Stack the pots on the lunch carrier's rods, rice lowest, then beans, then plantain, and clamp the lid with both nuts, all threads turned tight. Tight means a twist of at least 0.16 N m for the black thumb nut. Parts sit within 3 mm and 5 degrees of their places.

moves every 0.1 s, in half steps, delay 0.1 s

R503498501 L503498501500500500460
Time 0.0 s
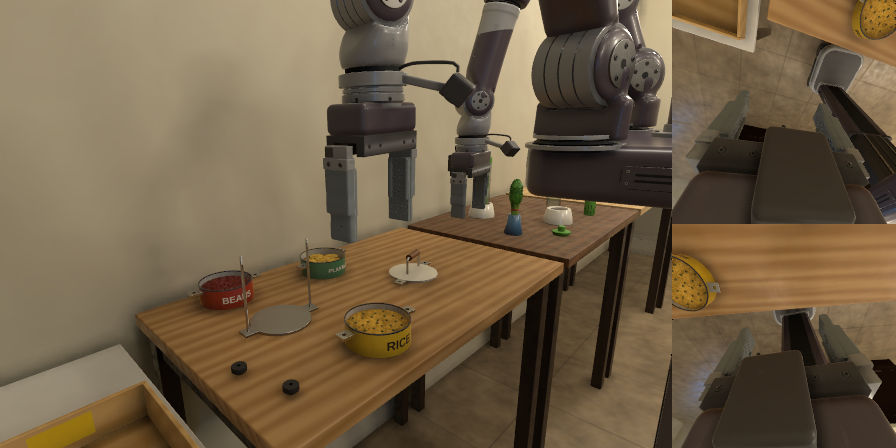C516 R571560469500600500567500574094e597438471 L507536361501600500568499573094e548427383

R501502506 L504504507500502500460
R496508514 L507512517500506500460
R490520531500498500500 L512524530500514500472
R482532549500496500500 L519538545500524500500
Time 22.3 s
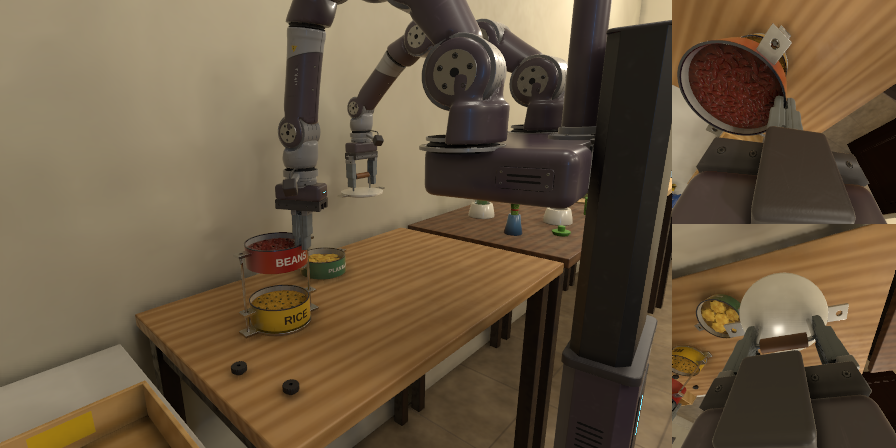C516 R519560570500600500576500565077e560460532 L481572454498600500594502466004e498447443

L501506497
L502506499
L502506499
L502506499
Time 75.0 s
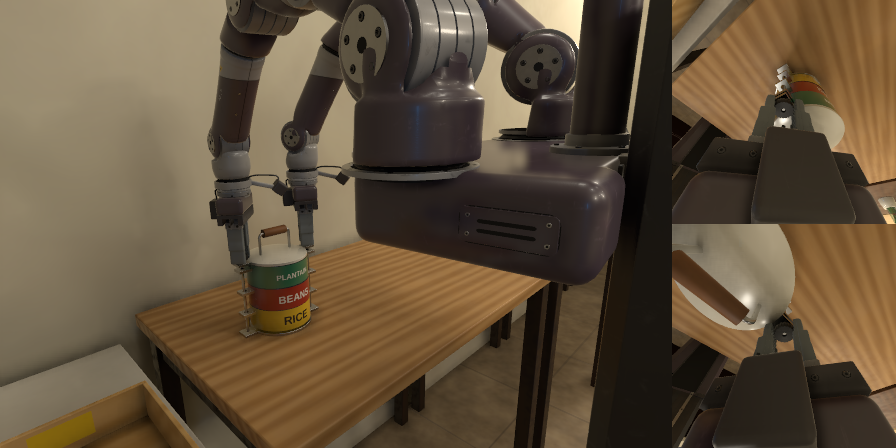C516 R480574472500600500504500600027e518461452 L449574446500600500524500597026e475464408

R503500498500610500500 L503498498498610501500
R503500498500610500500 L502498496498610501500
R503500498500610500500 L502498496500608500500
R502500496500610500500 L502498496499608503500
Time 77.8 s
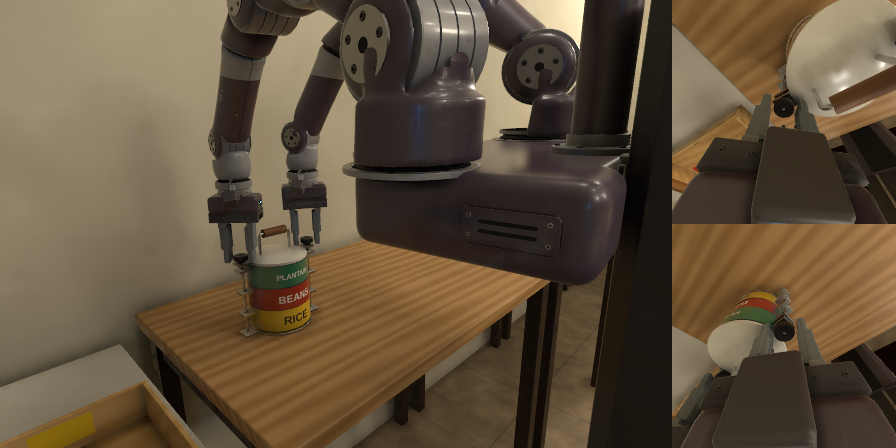C516 R480574472500600500594500533036e518462452 L449575446500600500599501514036e475464408

R502498499500392500500 L502498499500390500500
R502498499500390500500 L502500499500390500500
R502498499500390500500 L502500499502390499500
R502498499500390500500 L502498499502390499500
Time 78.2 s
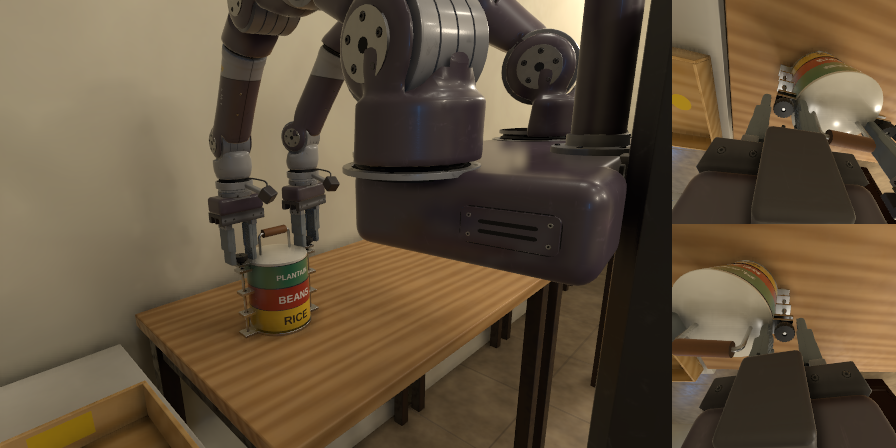C516 R480574472500600500530500595036e518462452 L450575446500600500548501588036e475465408

R502498499502390499500 L501498497502390499500
R502500499502390499500 L501498497502390499500
R502500496500390500500 L502498499502392499500
R501498497500390500500 L502498499500390500500
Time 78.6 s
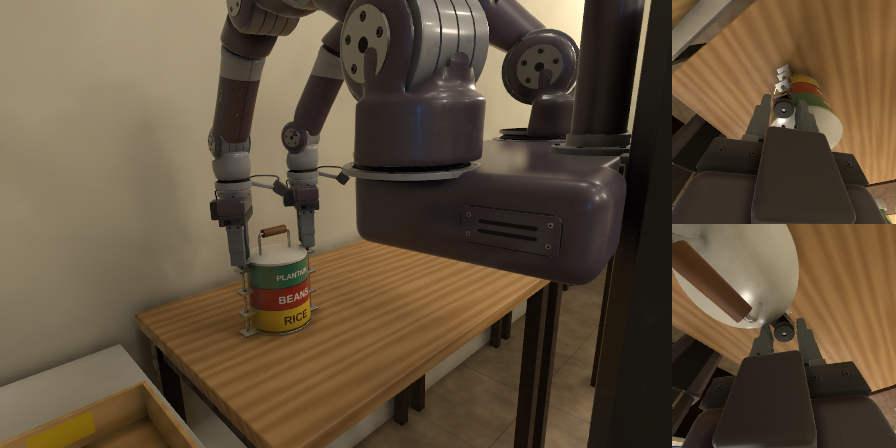C516 R480574472500600500458500591036e518462452 L449575446500600500478500597036e475465408

R502498499500390500500 L503498498500390500500
R502498499500392500500 L503498498502392499500
R502498499500392500500 L502498499502390499500
R502498499500390500500 L501498497500390500500
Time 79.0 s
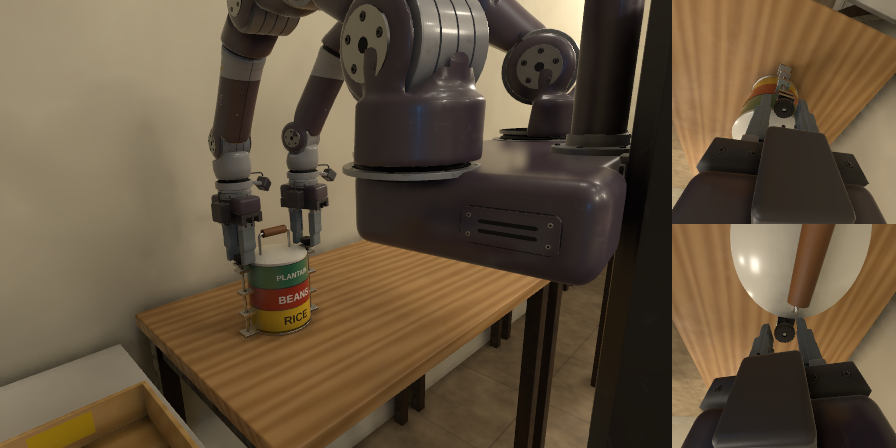C516 R480574472500600500405500531036e518462452 L450575446500600500413500549036e475465408

R502498499500392500500 L501498497500392500500
R502498499500404500500 L502498499502404499500
R503498498500422500500 L502498499502422499500
R502498496501456502500 L502498499500456500500
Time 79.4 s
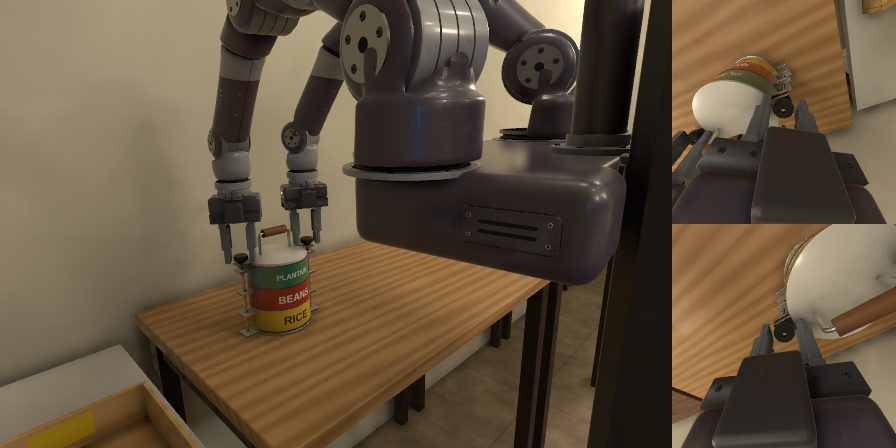C516 R480574472500600500410500457036e518462452 L449575446500600500403500476036e475465408

R501498497501486502500 L502498499500486500500
R502498499500498500500
hold
R502498499500504500464 L501498497500504500464
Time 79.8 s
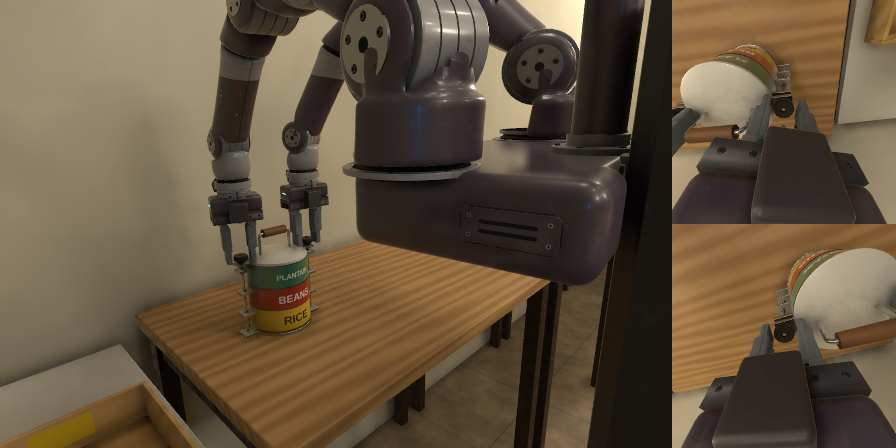C516 R480574472500600500416500446036e518462452 L449575446500600500407501464036e475465408

R502498499500522500500 L501498497498522501500
R502498499500544500500 L502498499499544503500
R502498499500574500500 L502498499501574502500
R502498499501598502500 L502498499500598500500
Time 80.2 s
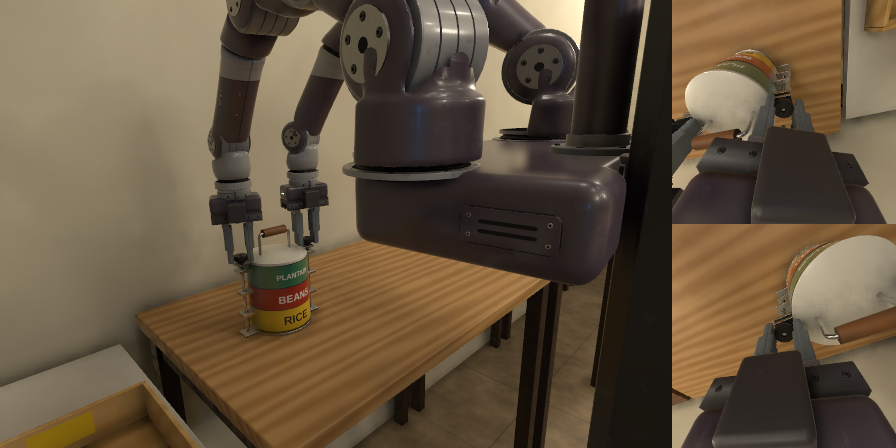C516 R480574472500600500405500467026e518462452 L449575446500600500401500487027e475465408

R502498499501608502500 L502498499498606501500
R502498499500610500500 L502498499499610503500
R502498499500608500500 L502498499501610502500
R502498499501610502500 L502498499501610502500
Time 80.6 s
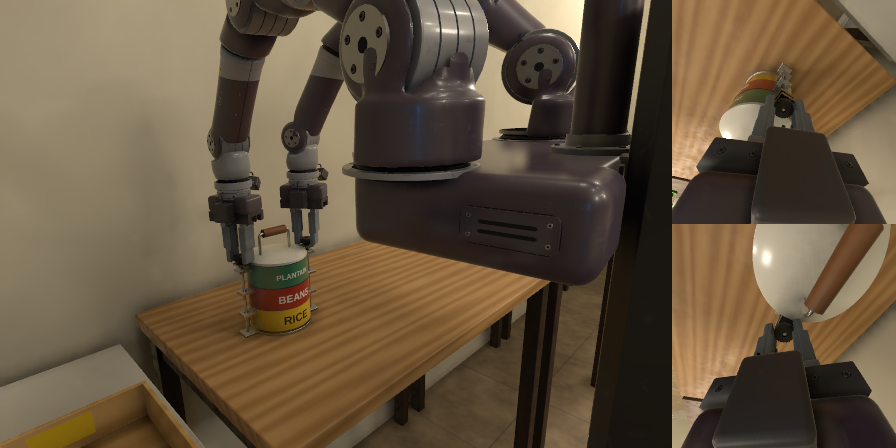C516 R480574472500600500411500546026e518462452 L449575446501600500422501563027e475465408

R502498499501610502500 L502498499499610503500
R503498498500610500500 L502498499499610503500
R503498498501610502500 L503498498501610502500
R503498498501610502500 L503498498501610502500
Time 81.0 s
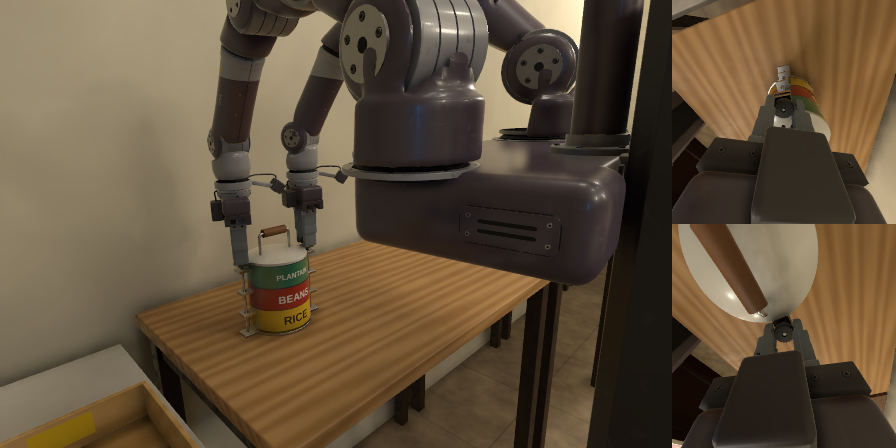C516 R480574472500600500484500599026e518462452 L449575446500600500504500600027e475465408

R503498498500610500500 L503498498501610502500
R503498498500608500500 L503498498500608500500
R503498498501608502500 L502500496500608500500
R503498498501610502500 L502500496501610502500
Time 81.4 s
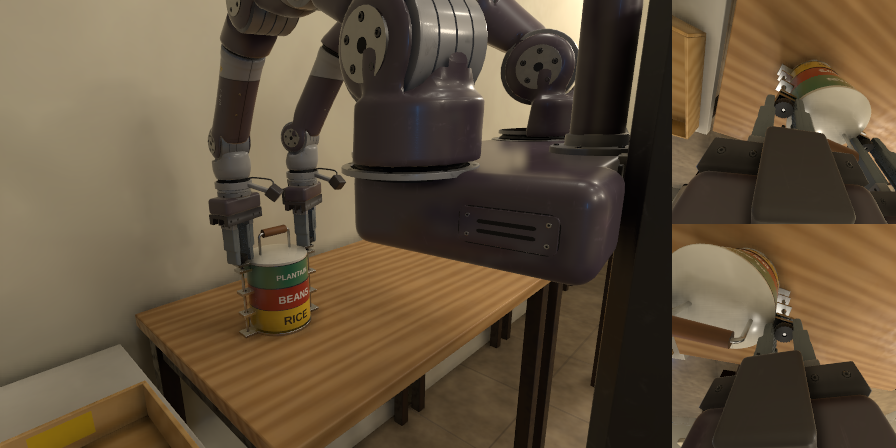C516 R480574472500600500553500585026e518462452 L449575446500600500569500572027e475465408

R503498498500610500500 L502498496499610503500
R502498496500610500500 L502498496498610501500
R502498496500610500500 L501498497498610501500
R502498496500610500500 L501498497499610503500
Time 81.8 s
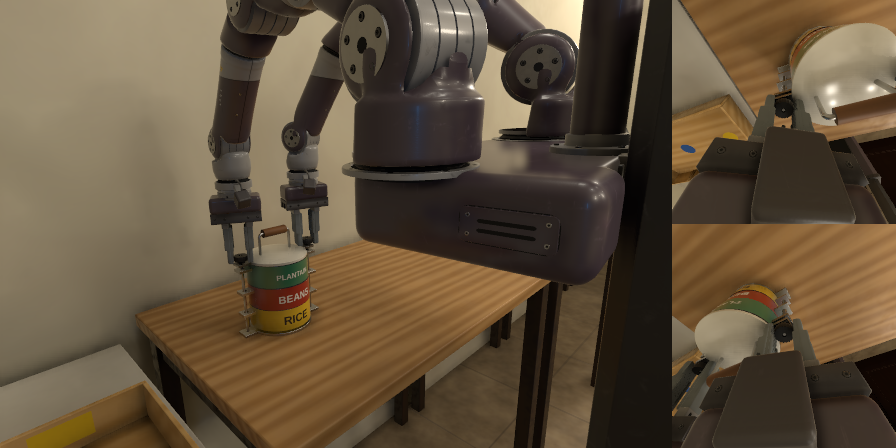C516 R480574472500600500598500518026e519462452 L449575446500600500600500498027e475465408

R501498497500610500500 L501498497499610503500
R502498499500608500500 L502498499500608500500
R500498500501590502500 L503498498500588500500
R500498500501566502500 L505498497501566502500
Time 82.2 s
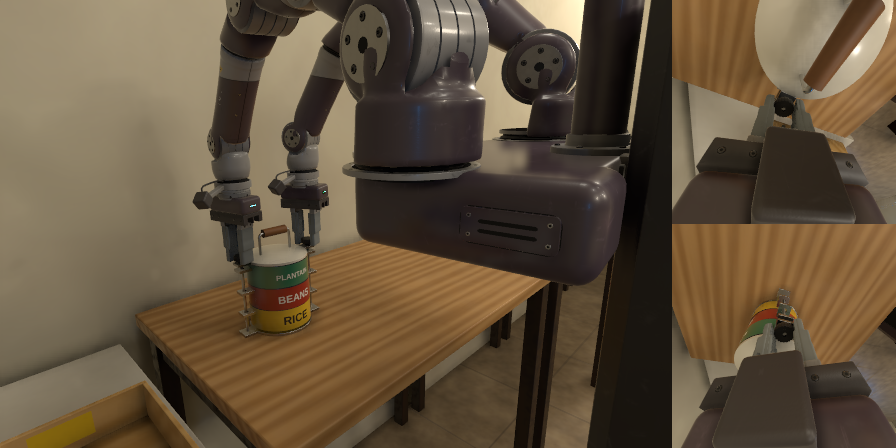C516 R481574472501600500578499438027e519462452 L449575446500600500565500424027e475465408

R499498498500554500500 L505498497498554501500
R499498498500548500500 L505498497498548501500
R500498500501530502500 L505500497500532500500
R500498500501512502500
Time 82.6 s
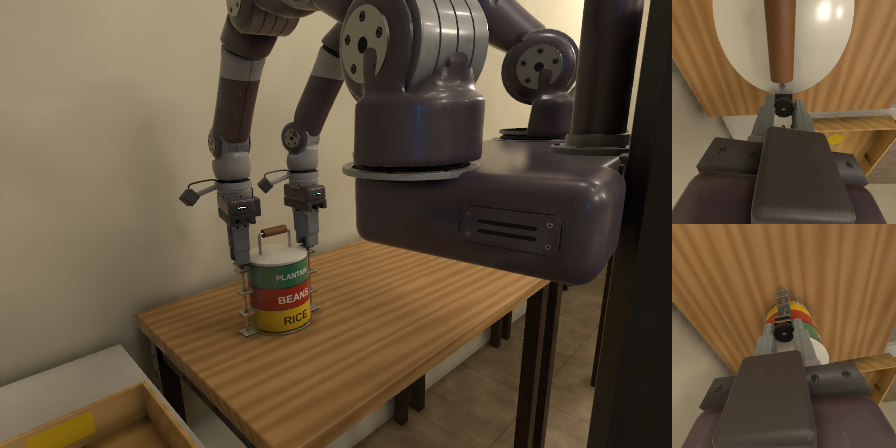C516 R480574471501600500556499417027e518462452 L449575447499600500538500407027e475465408

hold
hold
R500496500500502500510 L504496495500502500510
R500492500500502500509 L504494495500502500509
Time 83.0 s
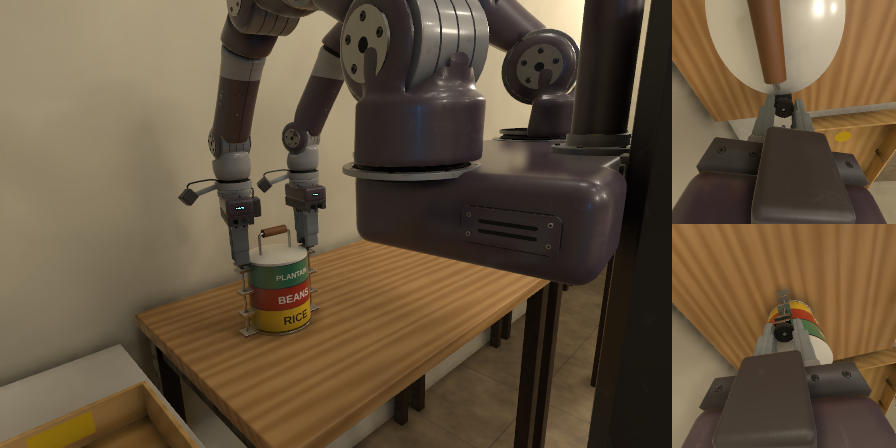C516 R480574472501600500555499416037e518462452 L449575446500600500537500407037e475465408

R500482500 L502484496
R503472498 L502470499
R502452499 L502450499
R502434499 L501436497
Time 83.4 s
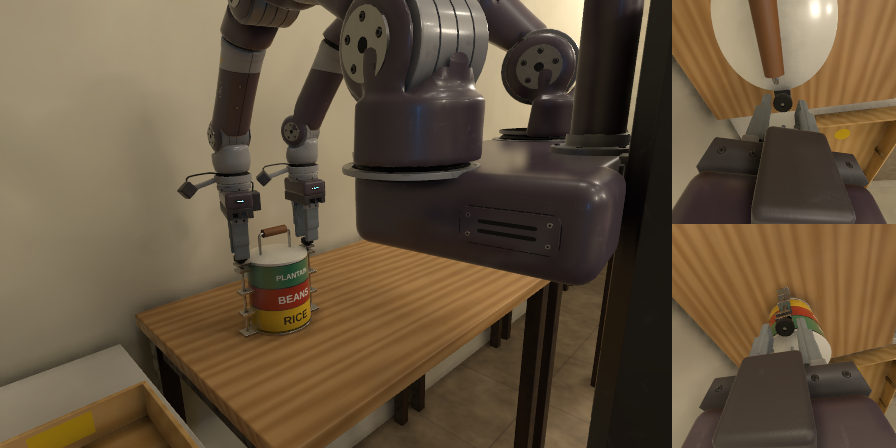C516 R480568472500600500554499416036e520457451 L449569446500600500536501407036e476460406

R506434499 L498436497
R513444502500500500540 L492444498499500498540
R534462511500500500540 L467454498499500498540
R558482520500500500540 L443464498500500500540
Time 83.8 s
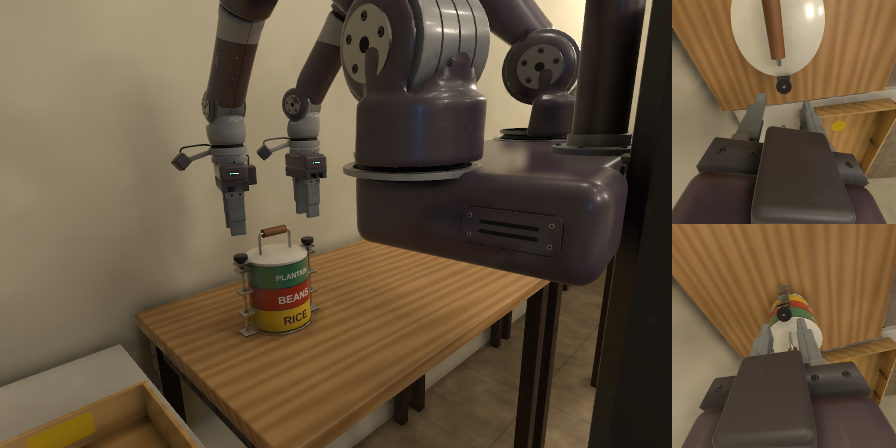C516 R484556473500600500554500416036e526448450 L446556446500600500536500407076e476453403

R575500526500500500540 L435476496498500501518
R584512530499500498540 L440484496
R578516527501500497538 L457490497
R565514520 L476494498
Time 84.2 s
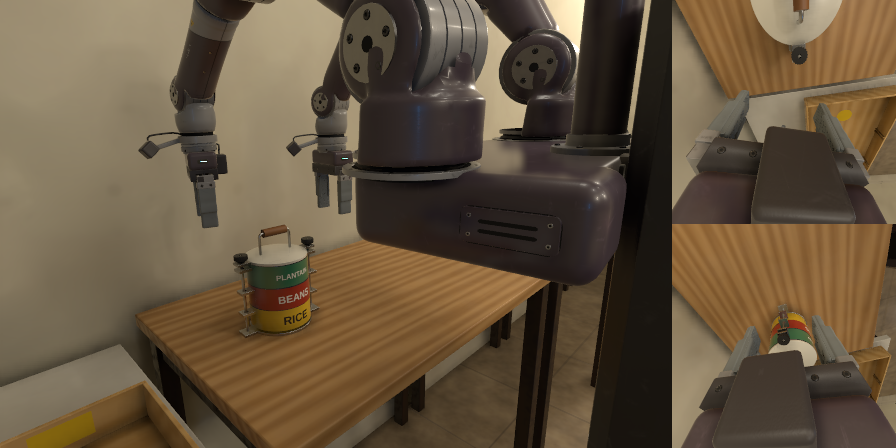C516 R500558479500600500554500416094e533445454 L433553446500600499536499407094e470456402

R544510512 L491496496
R528508505
R513502502
hold
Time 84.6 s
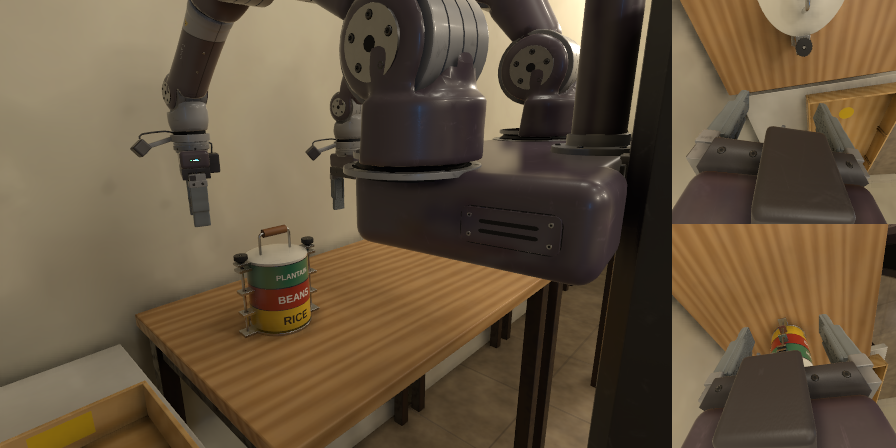C516 R506560481500600500554500416094e536444456 L432552445500600499536500407094e470456402

hold
hold
R502498499
hold
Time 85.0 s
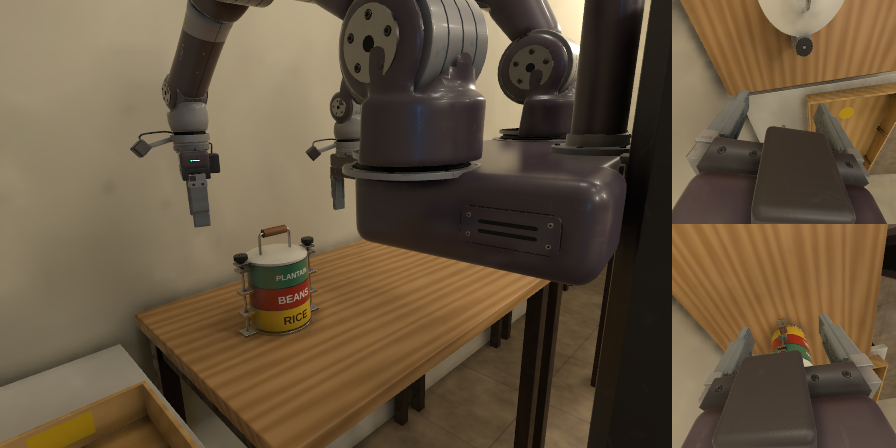C516 R506560481501600500554500416094e536444456 L432553446500600499536500407094e470456402

hold
hold
hold
hold
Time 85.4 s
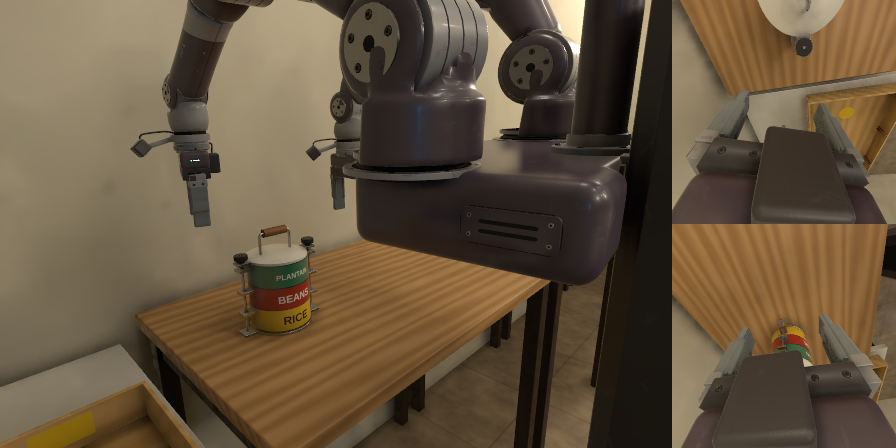C516 R506560482501600500554500416094e536445456 L432553446500600499536500407094e470456402

done
